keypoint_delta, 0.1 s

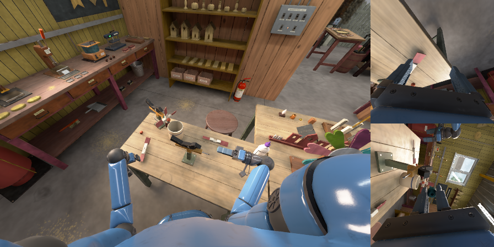R 192 617 335, -92 10 39, -24 -92 -32, 22. L -351 766 330, -9 95 28, -93 2 -36, 94. Base. Camera 877, 0 76 65, 100 0 0

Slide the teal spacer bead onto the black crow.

R501545503493486490503497503 L500500500 B500500500
